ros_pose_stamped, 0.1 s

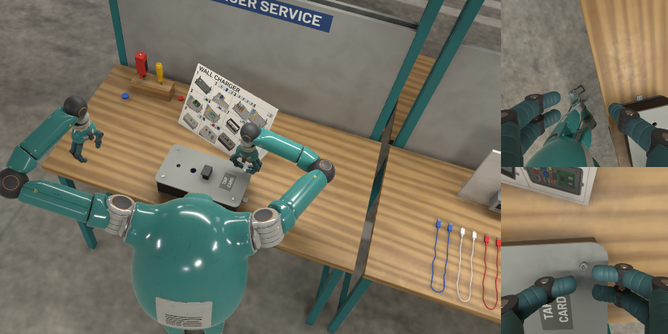R 412 -161 123, 0 1 -100, -26 -97 -1, 15, tips 0 -17 129, 12 15 130, -12 15 130. L 288 398 318, 0 0 -100, 84 -54 0, 55, tips 0 37 146, 12 -36 147, -12 -35 146. Base. Camera -729 -120 1737, 58 -3 -81, 6 -100 8
right_pose: {position: {x: 0.4120, y: -0.1608, z: 0.1228}, orientation: {x: -0.991, y: 0.132, z: 0.001, w: 0.003}}
right_gripper: {position: 0.0147}
right_thumb: {thumb_x: 0.0000, thumb_y: -0.0167, thumb_z: 0.1291}
right_index: {index_x: 0.0115, index_y: 0.0154, index_z: 0.1303}
right_middle: {middle_x: -0.0115, middle_y: 0.0149, middle_z: 0.1300}
left_pose: {position: {x: 0.2878, y: 0.3983, z: 0.3178}, orientation: {x: 0.879, y: 0.477, z: 0.001, w: 0.002}}
left_gripper: {position: 0.0551}
left_thumb: {thumb_x: 0.0000, thumb_y: 0.0368, thumb_z: 0.1457}
left_index: {index_x: 0.0115, index_y: -0.0355, index_z: 0.1466}
left_middle: {middle_x: -0.0115, middle_y: -0.0352, middle_z: 0.1462}
base: {forward: 0.0000, left: 0.0000, turn_left: 0.000}

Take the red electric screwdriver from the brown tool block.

right_pose: {position: {x: 0.4122, y: -0.1608, z: 0.1323}, orientation: {x: -0.991, y: 0.132, z: 0.001, w: 0.003}}
right_gripper: {position: 0.0146}
right_thumb: {thumb_x: 0.0000, thumb_y: -0.0162, thumb_z: 0.1292}
right_index: {index_x: 0.0115, index_y: 0.0152, index_z: 0.1301}
right_middle: {middle_x: -0.0115, middle_y: 0.0144, middle_z: 0.1300}
left_pose: {position: {x: 0.2880, y: 0.3983, z: 0.3177}, orientation: {x: 0.879, y: 0.477, z: 0.001, w: 0.002}}
left_gripper: {position: 0.0549}
left_thumb: {thumb_x: 0.0000, thumb_y: 0.0365, thumb_z: 0.1457}
left_index: {index_x: 0.0115, index_y: -0.0350, index_z: 0.1466}
left_middle: {middle_x: -0.0115, middle_y: -0.0349, middle_z: 0.1462}
